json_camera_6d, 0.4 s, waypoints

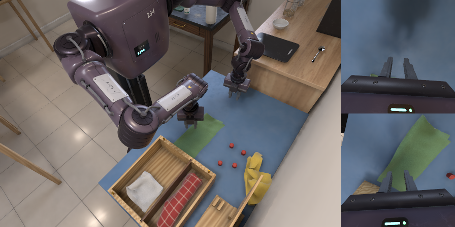R 95 56 960, 11 58 81, 99 1 -13, 29. L 319 -86 1041, 11 59 80, 85 36 -38, 27. Base. Camera 901, -10 -59 -80
{"right": {"position": [0.095, 0.056, 0.960], "rotation": [0.084, -0.814, 0.575, 0.991, 0.008, -0.134], "gripper": 0.029}, "left": {"position": [0.319, -0.086, 1.041], "rotation": [0.517, -0.721, 0.461, 0.849, 0.364, -0.382], "gripper": 0.027}, "base": [0.000, 0.000, 0.000]}

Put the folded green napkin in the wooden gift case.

{"right": {"position": [0.065, 0.077, 0.951], "rotation": [0.343, -0.782, 0.520, 0.934, 0.221, -0.282], "gripper": 0.026}, "left": {"position": [0.279, -0.083, 1.044], "rotation": [0.520, -0.720, 0.460, 0.848, 0.368, -0.383], "gripper": 0.027}, "base": [0.000, 0.000, 0.001]}
